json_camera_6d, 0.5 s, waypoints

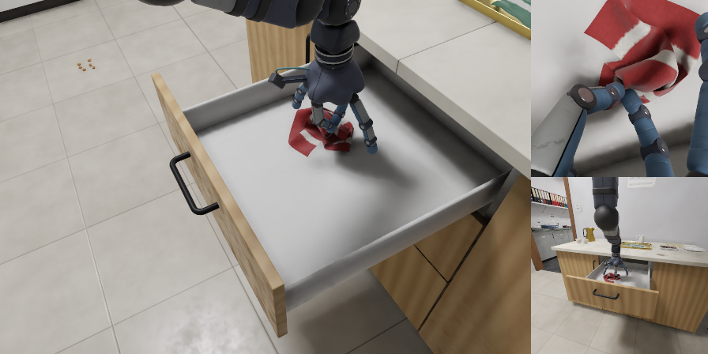R 125 -98 764, 11 59 80, 70 -61 36, 0, tips 0 -3 146, 90 0 145, 4 9 147, -89 0 145. Base. Camera 1204, -6 -64 -77
{"arm": {"position": [0.125, -0.098, 0.764], "rotation": [-0.701, -0.520, 0.488, 0.704, -0.614, 0.357], "gripper": 0.000, "thumb": [0.000, -0.003, 0.146], "index": [0.090, 0.000, 0.145], "middle": [0.004, 0.009, 0.147], "ring": [-0.089, 0.000, 0.145]}, "base": [0.000, 0.000, 0.000]}

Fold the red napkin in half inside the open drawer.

{"arm": {"position": [0.136, -0.052, 0.720], "rotation": [-0.717, -0.505, 0.480, 0.689, -0.617, 0.381], "gripper": 0.000, "thumb": [0.000, 0.029, 0.119], "index": [0.090, 0.000, 0.145], "middle": [0.000, -0.036, 0.104], "ring": [-0.090, 0.000, 0.145]}, "base": [0.000, 0.000, 0.000]}
